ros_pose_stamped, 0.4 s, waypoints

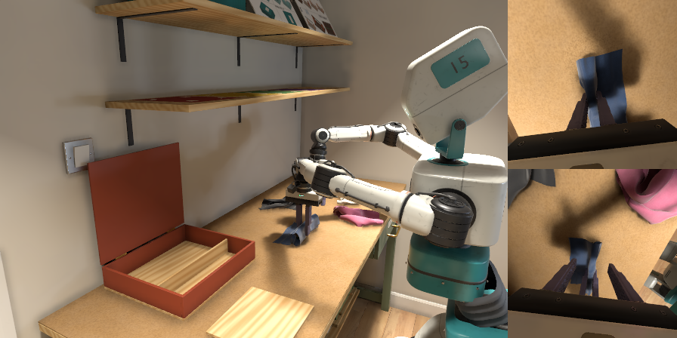R 528 -183 117, -1 24 -97, -100 -1 0, 77. L 523 -89 26, 0 -4 -100, 100 2 -1, 20. Base. Camera 30 1109 596, 49 -83 -25, -86 -51 -1
right_pose: {position: {x: 0.5281, y: -0.1827, z: 0.1172}, orientation: {x: -0.705, y: 0.698, z: 0.089, w: 0.085}}
right_gripper: {position: 0.0767}
left_pose: {position: {x: 0.5231, y: -0.0886, z: 0.0257}, orientation: {x: 0.700, y: 0.714, z: -0.015, w: 0.012}}
left_gripper: {position: 0.0200}
base: {forward: 0.0000, left: 0.0000, turn_left: 0.000}

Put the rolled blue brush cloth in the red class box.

right_pose: {position: {x: 0.5325, y: -0.1787, z: 0.1410}, orientation: {x: -0.705, y: 0.698, z: 0.089, w: 0.085}}
left_pose: {position: {x: 0.5272, y: -0.0885, z: 0.0612}, orientation: {x: 0.701, y: 0.712, z: 0.011, w: 0.038}}
left_gripper: {position: 0.0151}
